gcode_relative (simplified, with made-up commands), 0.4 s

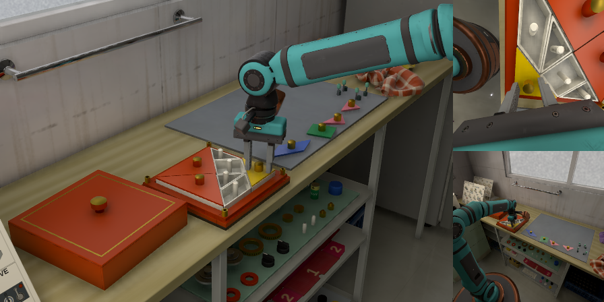R 591 84 856, 0 0 -100, 95 30 0, 38. Base. Camera -25 1103 1507, 51 -73 -46, -82 -57 1

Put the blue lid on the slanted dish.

G91 G1 X0.0 Y-1.0 Z4.3
